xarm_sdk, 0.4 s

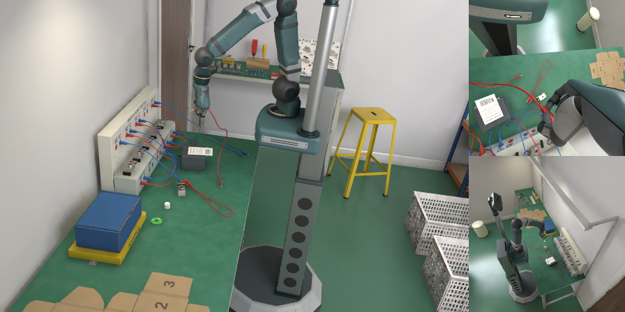R 397 139 1150, 44 -43 -79, -45 65 -61, 0, tips 17 36 105, 19 56 108, 6 46 62. Base. Camera -44 1718 1824, 15 -87 -47, -97 -21 8
arm.set_servo_cartesian([397.1, 139.4, 1150.3, -142.0, 5.1, -141.0])
arm.set_gripper_position(0)
arm.move_thumb(16.9, 36.1, 105.4)
arm.move_index(18.9, 55.6, 107.8)
arm.move_middle(6.3, 45.6, 62.1)
base.move(0.0, 0.0, 0.0)

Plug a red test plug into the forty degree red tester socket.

arm.set_servo_cartesian([428.1, 109.0, 1055.3, -141.7, 7.4, -148.0])
arm.move_thumb(21.0, 60.4, 89.8)
arm.move_index(24.6, 31.5, 85.9)
arm.move_middle(6.3, 45.5, 62.2)
base.move(-0.1, 0.0, 0.0)
